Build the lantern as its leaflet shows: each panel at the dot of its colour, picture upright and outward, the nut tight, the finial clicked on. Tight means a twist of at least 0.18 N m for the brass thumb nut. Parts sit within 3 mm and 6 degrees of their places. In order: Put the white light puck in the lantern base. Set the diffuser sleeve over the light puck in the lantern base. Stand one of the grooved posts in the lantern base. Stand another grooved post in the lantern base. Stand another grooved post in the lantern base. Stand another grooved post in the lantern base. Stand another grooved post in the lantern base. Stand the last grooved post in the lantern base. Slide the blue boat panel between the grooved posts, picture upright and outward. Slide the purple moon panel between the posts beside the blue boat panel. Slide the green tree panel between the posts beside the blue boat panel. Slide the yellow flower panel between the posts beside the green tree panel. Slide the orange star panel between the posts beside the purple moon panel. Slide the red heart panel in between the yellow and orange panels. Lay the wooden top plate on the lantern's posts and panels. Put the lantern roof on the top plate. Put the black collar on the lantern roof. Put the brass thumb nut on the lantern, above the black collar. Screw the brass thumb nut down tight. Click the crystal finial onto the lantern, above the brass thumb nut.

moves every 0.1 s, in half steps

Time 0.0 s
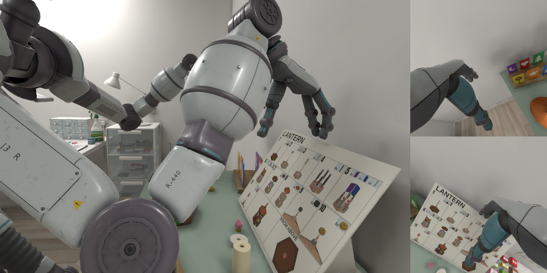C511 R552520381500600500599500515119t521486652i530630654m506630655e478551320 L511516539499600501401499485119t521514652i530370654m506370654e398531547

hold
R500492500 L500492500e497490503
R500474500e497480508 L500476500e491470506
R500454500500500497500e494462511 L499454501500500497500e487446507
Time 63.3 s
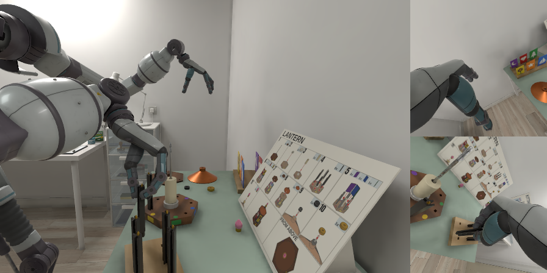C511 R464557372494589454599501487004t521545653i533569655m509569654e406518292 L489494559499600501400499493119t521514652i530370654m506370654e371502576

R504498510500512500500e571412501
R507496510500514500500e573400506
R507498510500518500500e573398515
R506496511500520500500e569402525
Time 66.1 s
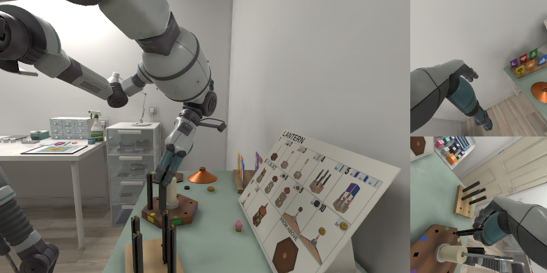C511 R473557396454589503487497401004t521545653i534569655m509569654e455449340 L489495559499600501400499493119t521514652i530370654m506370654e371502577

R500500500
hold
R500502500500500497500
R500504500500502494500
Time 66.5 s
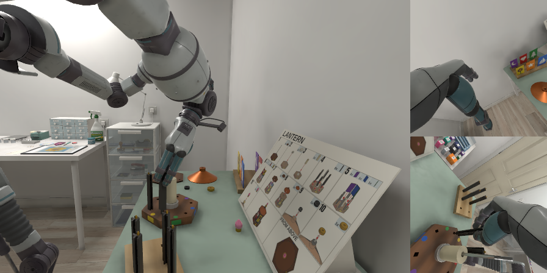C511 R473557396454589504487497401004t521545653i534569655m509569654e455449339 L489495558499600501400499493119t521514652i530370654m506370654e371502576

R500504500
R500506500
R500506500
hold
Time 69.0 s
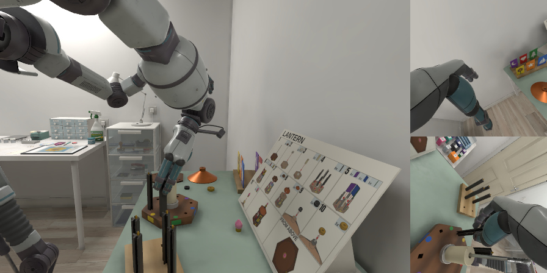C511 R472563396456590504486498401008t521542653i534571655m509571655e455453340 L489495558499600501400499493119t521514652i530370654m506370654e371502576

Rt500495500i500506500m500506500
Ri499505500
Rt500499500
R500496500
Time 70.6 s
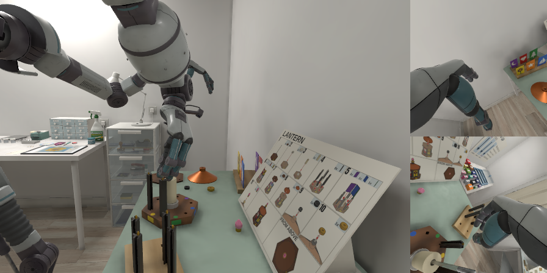C511 R475549385463591481543499410018t521539653i533577655m509577655e451435332 L489494559500600501400500493119t521514652i530370654m506370654e371502576

R503500475501462499500
R504498476500462497500
R503498475500462497500
R503498477501462499500
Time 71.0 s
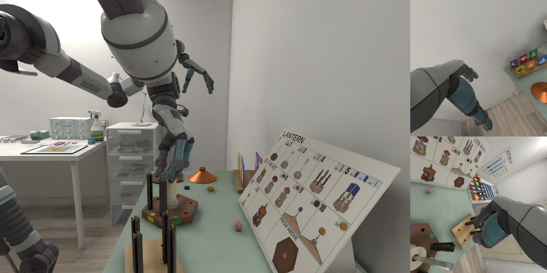C511 R476549379470591472566499425018t521539653i533577655m509577655e448432326 L489495558499600501400499493119t521514652i530370654m506370654e371502576

R503498475501462499500e481502452
R503498475501462499500e476514439
R502500473501462499500e472528429
R502498473503462500500e468526428
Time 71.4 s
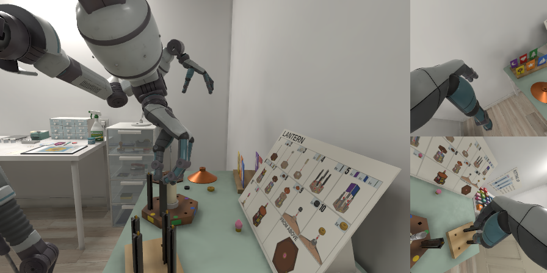C511 R477548374479592466585499447018t521539653i533577655m509577655e443434315 L489494559500600500400500493119t521514652i530370654m506370654e371502576

R502502473501462501500e464534423
R503498475501462499500e458542418
R503498472501462499500e451540416
R502502470503462500500e447540420
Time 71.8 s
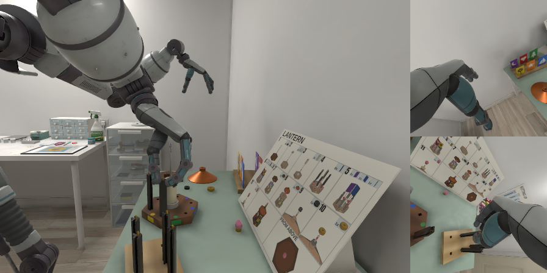C511 R477548368489592462596500472018t521539653i533577655m509577655e435442299 L489495559499600500400499493119t521514652i530370654m506370654e371503576

R505498470503462500500e443532425
R502500470503462500500e441522429
R500500472500462500500e438528429
R503500472500462500500e436526432
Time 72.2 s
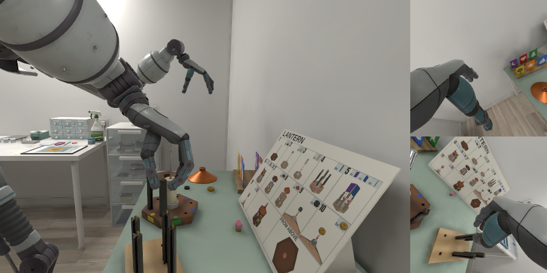C511 R478548363498592462600501497018t521539653i533577655m509577655e423447284 L489495558499600501400499493119t521514652i530370654m506370654e371502576

R503502472501462501500e434514436
R505502470503462500500
R503504472503464500500e433514446
R502510473501466501500e433524446
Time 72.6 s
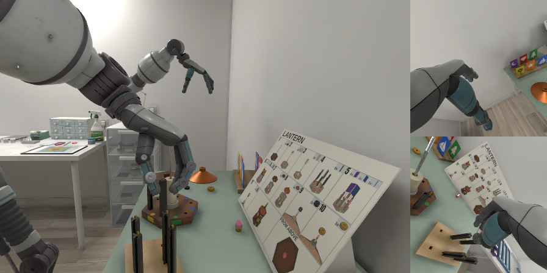C511 R479548357509593463596501527018t521539653i533577655m509577655e410450272 L489495558500600500400500493119t521514652i530370654m506370654e371502576

R502520479501474501500
R502530484501484501500
R501524493
R501510499501498501500
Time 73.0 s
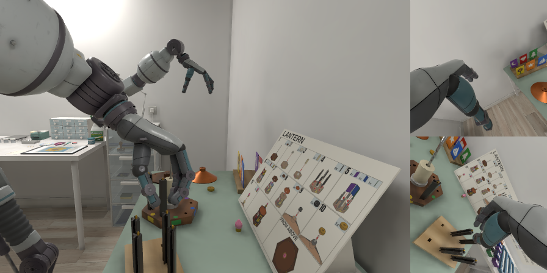C511 R480553354514593465592502540018t521539653i533577655m509577655e403453268 L489495558499600501400499493119t521514652i530370654m506370654e371502576

hold
hold
R500524500501500499500
R500548500
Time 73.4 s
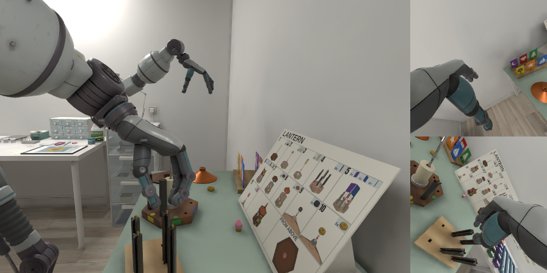C511 R480554354514593466592501540018t521539653i533577655m509577655e404454268 L489494559500600501400500493119t521514652i530370654m506370654e371502576

R500558500
R501548501e514514509
R501530501
hold
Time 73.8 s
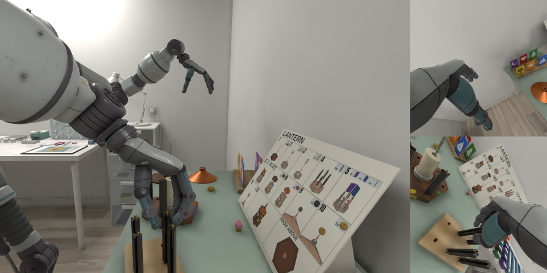C511 R480564354514593466592501540018t521539653i533577655m509577655e407458270 L489495558499600501400499493119t521514652i530370654m506370654e371502576

hold
Rt500502500i500498500m500498500
Rt500505500i500495500m500495500
Rt500505500m500495500
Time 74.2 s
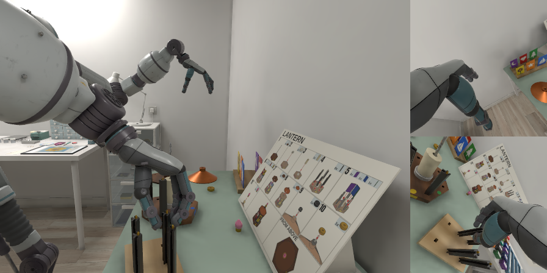C511 R480564354514593466592501540014t521541653i533575655m509575655e407458270 L489495558499600501400499493119t521514652i530370654m506370654e371502576

R500500500t500505500i500495500m500494500
Rt500504500i500495500m500494500
Rt500499500i500494500m500499500
Rt501506498i500498499m499498498
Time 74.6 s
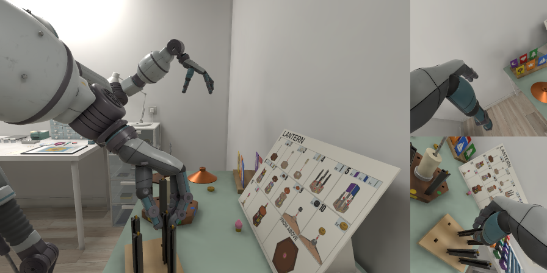C511 R480564354514593466591501540007t521543654i534569655m509570655e406458270 L489495559499600501400499493119t521514652i530370654m506370654e371502576

Rt502513496i499497498m499495497
Rt502519494i498495497m499493496
Ri498493497
Ri498492497m500492497
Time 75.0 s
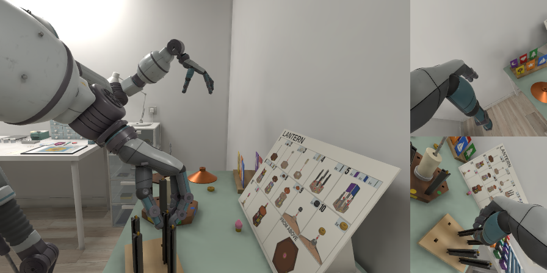C511 R480564354514593466591501540004t521546653i533570655m509570654e406458270 L489495558499600501400499493119t521514652i530370654m506370654e371502576

hold
hold
R497474506500496500500
R491452514500490500500
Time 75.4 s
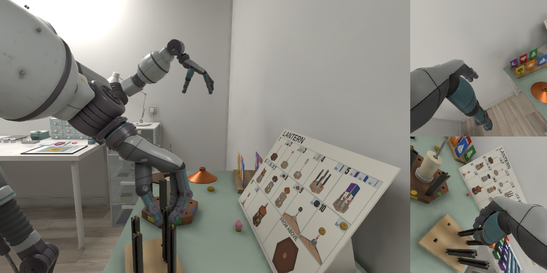C511 R480561355515593467591501542004t521546653i533570654m510570655e406457269 L490495558499600501400499493119t521513652i530370654m506370654e371502576

R480444531500478500500
R467454544500468500500
R461462552500462500500e487482493
R459466552501462501500e483490489
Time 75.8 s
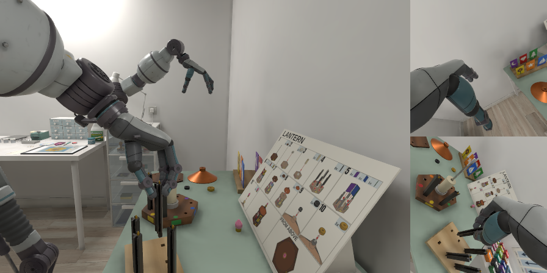C511 R473551365522593471578501562004t521546653i533570654m510570655e402453267 L489494558499600501400500493119t521514652i530370654m506370654e371502576

R456468549501462501500e477500486
R453470546501460501500
R449468545501460499500
R449470545503460500500
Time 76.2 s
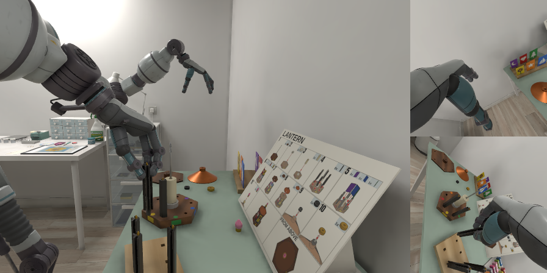C511 R463545375530593479558500582004t521546653i533570654m510570655e398452264 L489495558499600501400499493119t521514652i530370654m506370654e371502576

R450470543501460501500
R452468545500460503500
R454468548501462501500e500484500
R459468549501462501500e506488503
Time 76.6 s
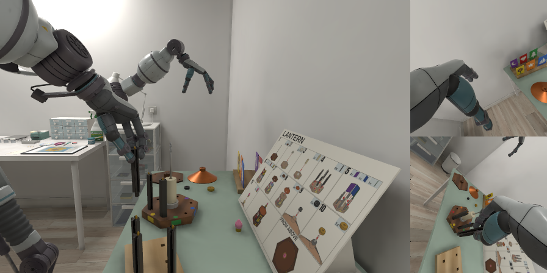C511 R454538386534593489533499595004t521546653i533570654m510570655e397449264 L489495559499600501400499493119t521514652i530370654m506370654e371502576

R463468553501460501500
R474466556501460501500
R487468561500460503500
R498468564500462503500e552458539
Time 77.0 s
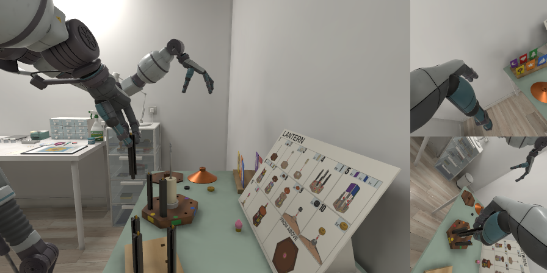C511 R449531396536593499508498600004t521546653i533570654m510570655e403443268 L489494558499600501400499493119t521514652i530370654m506370654e371502576

R511472565500462503500e556466543
R516478565500460503500e562466551
R528488562500460503500
R538500561501460501500
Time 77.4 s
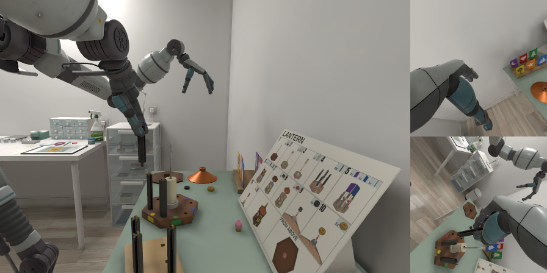C511 R454527411533594510476498597004t521546653i533570654m510570655e416436279 L489495558499600501400499493119t521514652i530370654m506370654e371503576

R542512557501460501500t500515495i499492497
R539526548501460501500
R531540534501462501500
R520554520501462501500
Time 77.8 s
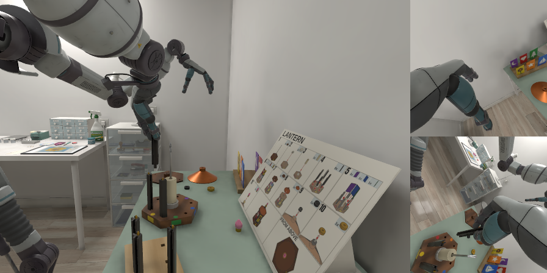C511 R461533421528594519450497586004t521546653i534570654m510570655e427443289 L489495559499600501400499493119t521514652i530370654m506370654e371502577

R511564509501460501500e528570526
R506570503501460501500e524564527
R504574501500462500500e522560528
R503574500500466500500e521558530
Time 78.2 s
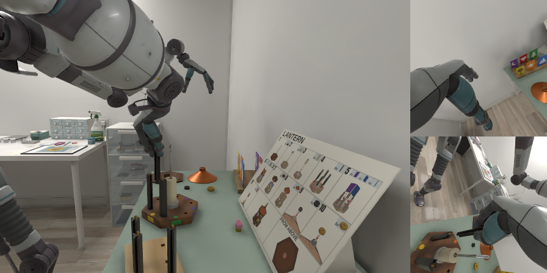C511 R462548422520594527427496569004t521546653i534570654m510570655e433457295 L489494558499600501400500493119t521514652i530370654m506370654e371502576

R501570499500474500500e518548527
R503554500500484500500
R500530500
R499510499
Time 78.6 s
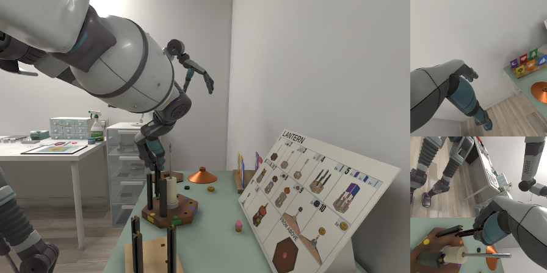C511 R462557422517594530421495561004t521546653i534570654m510570655e436465299 L489495558499600501400499493119t521514652i530370654m506370654e371502577

R499500499499500499500
hold
R500502500
R501508499501500499500
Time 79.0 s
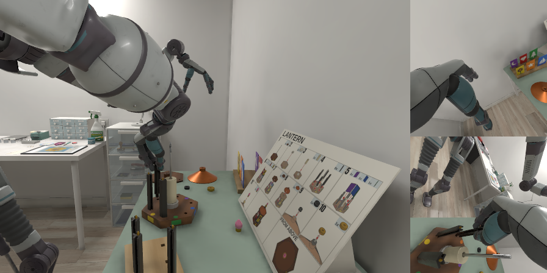C511 R462557421517594529421496561004t521546653i534570654m510570655e436465299 L489495559499600501400499493119t521514652i530370654m506370654e371502576

R501514496506500497500
R501514496
R500510497
R500510500
